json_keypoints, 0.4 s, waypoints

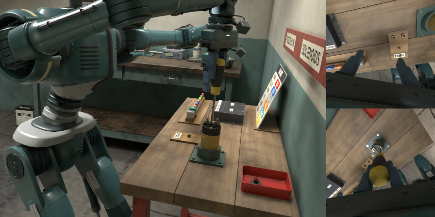R 457 78 270, 0 1 -100, -34 -94 -1, 29. L 387 289 182, -1 0 -100, -22 -98 0, 74. Base. Camera 705 -766 428, -41 86 -30, 89 45 6
{"right": {"points": [457.4, 77.0, 390.4, 465.8, 101.3, 270.7, 449.2, 55.2, 270.2]}, "left": {"points": [388.3, 289.1, 302.2, 376.9, 243.4, 182.3, 397.2, 335.2, 182.2]}, "base": [0.0, 0.0, 0.000]}

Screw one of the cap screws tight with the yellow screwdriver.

{"right": {"points": [459.4, 78.2, 387.4, 468.9, 82.7, 267.4, 450.1, 75.7, 267.4]}, "left": {"points": [388.8, 289.1, 302.5, 377.4, 243.5, 182.5, 397.7, 335.2, 182.4]}, "base": [-0.3, 0.1, 0.000]}
